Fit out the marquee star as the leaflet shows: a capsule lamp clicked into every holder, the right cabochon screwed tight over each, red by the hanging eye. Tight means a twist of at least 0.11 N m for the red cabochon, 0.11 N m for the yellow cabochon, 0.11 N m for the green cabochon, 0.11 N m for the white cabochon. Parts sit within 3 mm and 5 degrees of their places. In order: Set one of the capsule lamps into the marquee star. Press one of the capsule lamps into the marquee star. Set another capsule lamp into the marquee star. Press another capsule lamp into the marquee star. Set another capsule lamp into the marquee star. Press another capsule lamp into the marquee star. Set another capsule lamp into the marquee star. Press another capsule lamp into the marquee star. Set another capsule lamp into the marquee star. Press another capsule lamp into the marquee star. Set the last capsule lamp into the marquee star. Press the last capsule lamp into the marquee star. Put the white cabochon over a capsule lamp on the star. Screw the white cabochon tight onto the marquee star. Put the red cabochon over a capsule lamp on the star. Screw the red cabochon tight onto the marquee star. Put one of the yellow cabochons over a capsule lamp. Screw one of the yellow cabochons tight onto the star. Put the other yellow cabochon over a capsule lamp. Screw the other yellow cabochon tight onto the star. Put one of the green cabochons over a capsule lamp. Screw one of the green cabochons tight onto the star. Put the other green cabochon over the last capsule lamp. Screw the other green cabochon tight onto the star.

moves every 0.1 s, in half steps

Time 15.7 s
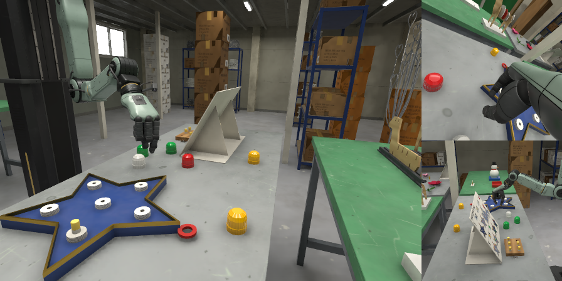C516 R454556427499600499560500420013t519533649i521579650m507552590r486548579e368521499

R527500607503506499500
R528500605501508498500
R526502604502508501500
R528502605502506501500
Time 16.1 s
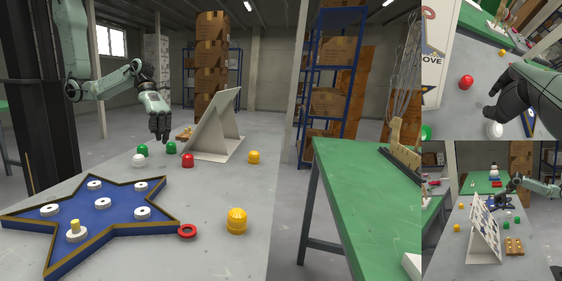C516 R459556451500600499555499416013t519533649i521579650m507552590r486548579e362521504

R529500603503506499500
R528500605503508499500
R528502605502508501500
R530502606504506502500
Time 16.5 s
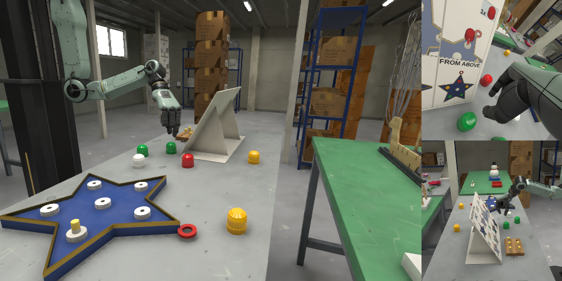C516 R465556474500600498550498413013t519533649i521579650m507552590r486548579e362521503

R530502606504506502500
R530500606502506501500
R530500606502504501500
R528502605504504502500
